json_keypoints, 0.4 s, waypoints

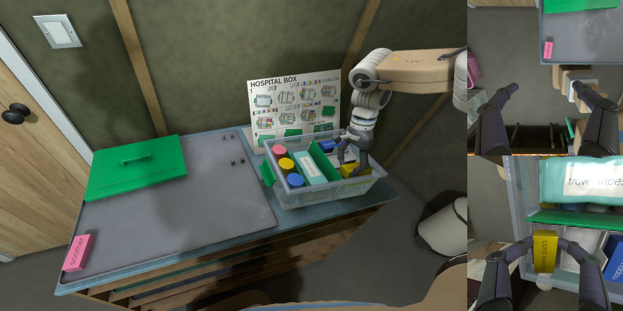R 368 -508 121, -23 -2 -97, 97 -11 -22, 36, tips 0 -26 146, 0 27 146. L 368 349 384, 0 0 -100, 0 -100 0, 91, tips 0 54 146, 0 -53 147. Base. Head -18 46. Camera 96 -26 601, 66 -21 -72, -31 -95 0
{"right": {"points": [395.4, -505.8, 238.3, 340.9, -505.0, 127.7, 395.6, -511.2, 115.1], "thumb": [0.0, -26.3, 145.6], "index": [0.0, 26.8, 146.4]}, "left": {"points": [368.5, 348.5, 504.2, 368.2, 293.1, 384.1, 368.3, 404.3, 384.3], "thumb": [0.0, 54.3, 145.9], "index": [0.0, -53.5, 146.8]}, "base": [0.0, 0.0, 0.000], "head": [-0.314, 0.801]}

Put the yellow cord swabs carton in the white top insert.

{"right": {"points": [394.8, -505.1, 228.5, 348.3, -505.3, 115.9, 388.8, -509.9, 106.9], "thumb": [0.0, -17.9, 143.2], "index": [0.0, 12.9, 142.5]}, "left": {"points": [368.3, 348.8, 504.1, 368.1, 293.1, 384.1, 368.2, 404.8, 384.2], "thumb": [0.0, 55.0, 146.4], "index": [0.0, -53.8, 146.7]}, "base": [0.0, 0.0, -0.001], "head": [-0.314, 0.802]}
